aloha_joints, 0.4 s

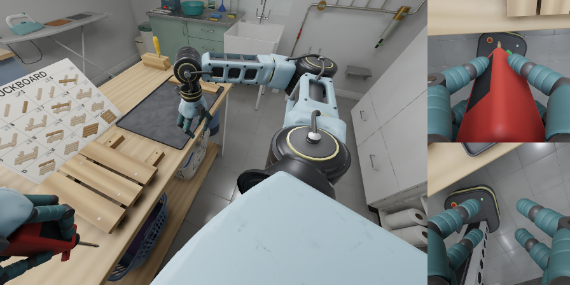R joints 82 81 -77 123 -88 95 -36, 387 -318 152, 0 0 -100, -20 -98 0, 35, tips 18 -26 131, 19 26 131, -19 26 131, -19 -26 131. L joints 105 36 -78 122 -68 101 11, 330 81 261, 0 0 -100, 20 -98 0, 15, tips 22 15 128, 19 -16 130, -19 -15 129, -19 18 130. Torso joints 740. Base. Head -51 52. Camera 100 -58 554, 39 -49 -78, -78 -62 0
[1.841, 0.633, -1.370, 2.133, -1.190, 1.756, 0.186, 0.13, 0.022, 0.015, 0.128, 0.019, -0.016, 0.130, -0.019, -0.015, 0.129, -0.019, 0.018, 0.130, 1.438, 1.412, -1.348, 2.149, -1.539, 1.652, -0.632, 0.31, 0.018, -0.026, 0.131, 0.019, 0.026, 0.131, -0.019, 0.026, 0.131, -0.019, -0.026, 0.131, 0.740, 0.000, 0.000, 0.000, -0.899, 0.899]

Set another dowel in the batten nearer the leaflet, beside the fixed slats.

[1.841, 0.630, -1.370, 2.127, -1.190, 1.757, 0.184, 0.00, 0.018, -0.015, 0.110, 0.019, 0.028, 0.096, -0.019, 0.027, 0.097, -0.019, -0.028, 0.095, 1.436, 1.411, -1.349, 2.146, -1.540, 1.650, -0.634, 0.31, 0.018, -0.026, 0.131, 0.019, 0.026, 0.131, -0.019, 0.026, 0.131, -0.019, -0.026, 0.132, 0.740, -0.023, 0.000, 0.140, -0.898, 0.899]
